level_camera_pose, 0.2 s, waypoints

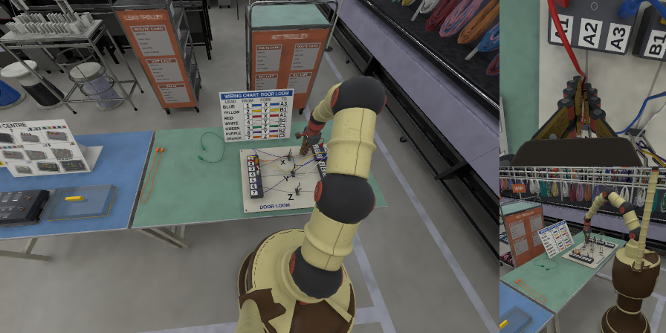R 321 852 641, 0 100 0, 27 0 -96, 1. Base. Head -13 57. Camera 896, 0 84 54, 100 0 0
R580713410500600500527500404001 B500500500 E500500

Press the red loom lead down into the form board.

R585711411500600501527500404000
